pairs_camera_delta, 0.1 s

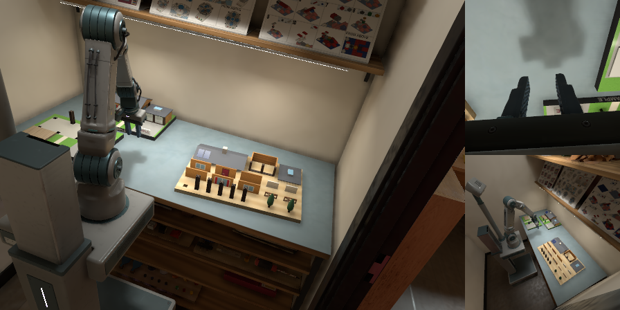R -412 -93 1325, -10 70 71, -96 -26 11, 33. Base. Camera 854, 15 -82 -55

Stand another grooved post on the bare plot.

position x=+45 y=+23 z=-16 rotation rx=+1.6 ry=+0.1 rz=-0.6 | base forward=+0 left=+0 turn_left=+0.0
